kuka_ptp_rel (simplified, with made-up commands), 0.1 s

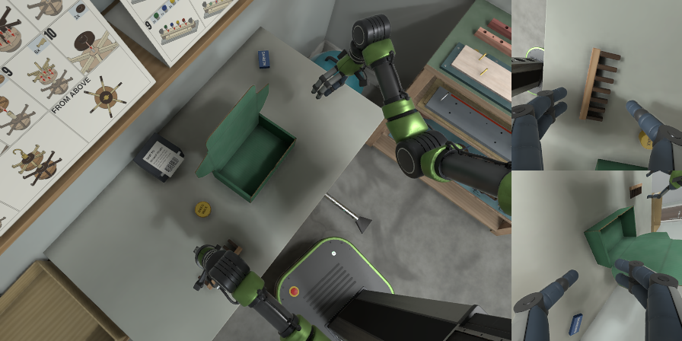R joints 21 26 81 5 -108 -101, 600 -305 184, 10 70 -71, 10 70 71, 52, tips 0 -35 145, 12 34 147, -12 34 147. L joints 7 -13 114 -8 -65 -170, 430 281 80, -6 2 -100, 96 29 -5, 85, tips 0 51 145, 12 -50 146, -12 -50 147. Torso joints 769. Base. Camera 328 210 1159, 22 -18 -96, -66 -75 -1

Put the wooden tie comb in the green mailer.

L: PTP_REL {A1 -2.08, A2 0.31, A3 -0.72, A4 -3.18, A5 -0.33, A6 0.21}
L: GRIP(85.1)
